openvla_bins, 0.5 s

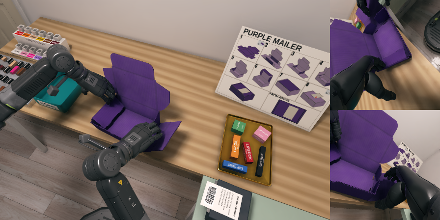R -71 103 709, 19 31 93, 56 -81 16, 77, tips 15 1 125, 21 93 126, 4 93 125, -12 93 122, -27 92 108. L -271 -51 832, -19 31 93, -93 -36 -7, 81, tips 15 4 124, 20 -95 126, 4 -90 123, -12 -98 122, -28 -98 105. Base. Camera 754, 2 -56 -83

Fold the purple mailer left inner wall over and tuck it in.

120 129 157 117 123 133 255 128 121 127 128 135 127 128 135 128 128 135 127 127 135 124 128 128 128 128 128 128 245 128 128 128 129 125 129 128 126 127 128 128 128 128 128 128 128 128 128
